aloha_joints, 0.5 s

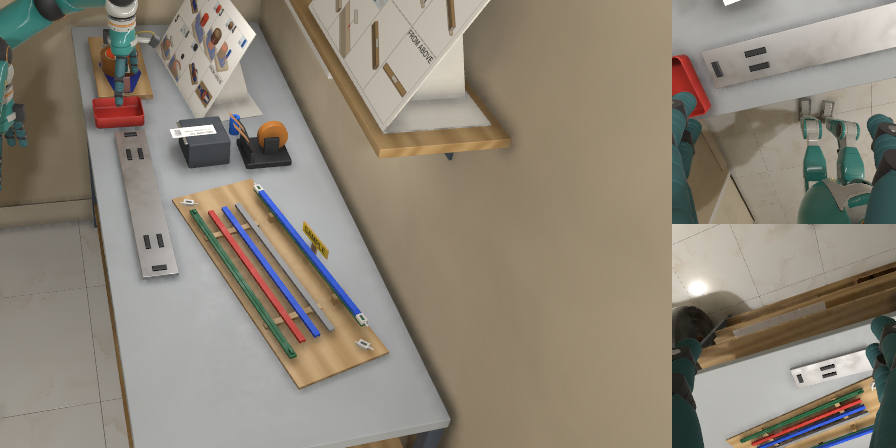R joints 136 63 -51 111 129 -115 3, 351 -121 303, 0 0 -100, 0 100 0, 126, tips 0 -75 146, 12 74 147, -12 74 147. L joints 127 77 -63 89 -71 115 -42, 507 273 259, 0 0 -100, 0 -100 0, 126, tips 0 75 145, 12 -74 147, -12 -74 147. Torso joints 367. Base. Camera 825 -1410 1310, 10 76 -64, 99 -3 13
[2.219, 1.337, -1.096, 1.558, -1.247, 2.010, -0.742, 1.00, 0.000, 0.075, 0.145, 0.012, -0.074, 0.147, -0.012, -0.074, 0.147, 2.367, 1.100, -0.882, 1.936, 2.248, -2.010, 0.046, 1.00, 0.000, -0.075, 0.146, 0.012, 0.074, 0.147, -0.012, 0.074, 0.147, 0.367, 0.000, 0.000, 0.000]

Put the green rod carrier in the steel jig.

[2.219, 1.335, -1.097, 1.555, -1.248, 2.010, -0.743, 1.00, 0.000, 0.075, 0.145, 0.012, -0.074, 0.147, -0.012, -0.074, 0.147, 2.365, 1.101, -0.882, 1.935, 2.246, -2.011, 0.043, 1.00, 0.000, -0.075, 0.146, 0.012, 0.074, 0.147, -0.012, 0.074, 0.147, 0.367, 0.024, -0.034, 0.047]
